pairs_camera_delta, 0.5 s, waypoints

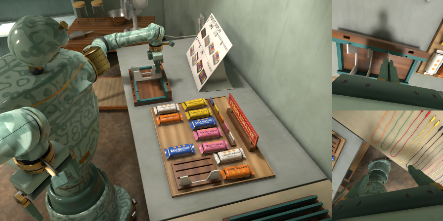R -252 192 588, 3 75 66, -46 60 -66, 110. L -43 -212 1336, 4 75 66, 20 64 -74, 3. Base. Camera 838, -3 -75 -66

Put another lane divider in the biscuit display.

L: position x=+1 y=+9 z=+8 grip=-3 | base forward=+0 left=+0 turn_left=+0.0
